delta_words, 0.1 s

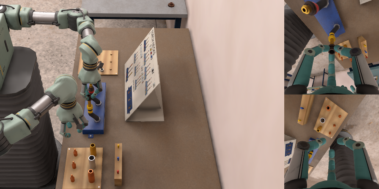R -232 1116 876, 0 100 0, -100 0 -3, 34, tips 0 -26 147, 22 13 146, -22 13 146. L -196 1168 1111, -8 98 -15, 100 9 3, 14, tips 0 16 146, 12 -7 146, -13 -8 146. Base. Camera 1375, 2 72 69, 100 -3 0

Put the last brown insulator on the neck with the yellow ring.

R right 0 tipaway 0t500500500i500500500m500501500 L right 1 down 7 away 1 tipnear 1 tipleft 2 close 14t500493496i488504494m512506493 B500500500
